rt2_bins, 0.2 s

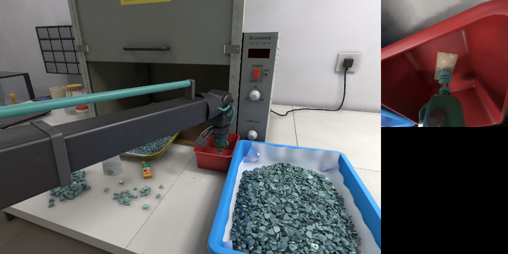R 1140 -138 8, 10 0 -99, -10 100 -1, 40. Camera 558 -407 373, 78 51 -37, 54 -84 -1

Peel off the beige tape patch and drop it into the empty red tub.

0 130 127 128 128 128 128 0
